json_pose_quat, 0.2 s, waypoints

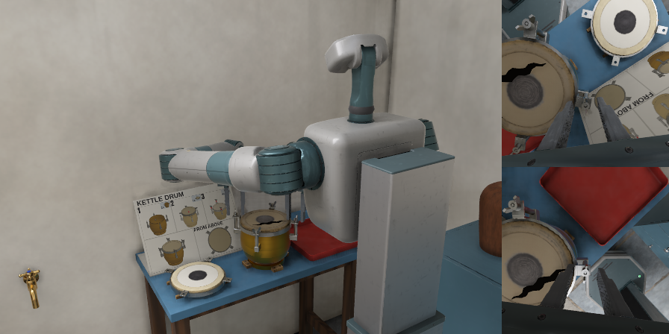R 482 -90 205, 0 0 -100, -81 -58 0, 45. L 656 81 205, 0 0 -100, 44 90 0, 45. Base. Camera -806 794 950, 83 -45 -33, -48 -88 -3
{"right": {"position": [0.482, -0.090, 0.205], "rotation": [0.002, 0.890, -0.456, 0.001], "gripper": 0.045}, "left": {"position": [0.656, 0.081, 0.205], "rotation": [0.000, 0.228, 0.974, 0.000], "gripper": 0.045}, "base": [0.000, 0.000, 0.000]}

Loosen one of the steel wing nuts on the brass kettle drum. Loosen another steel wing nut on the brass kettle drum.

{"right": {"position": [0.483, -0.090, 0.205], "rotation": [0.002, 0.940, -0.341, 0.001], "gripper": 0.008}, "left": {"rotation": [0.000, 0.102, 0.995, 0.000], "gripper": 0.012}, "base": [0.000, -0.001, 0.000]}
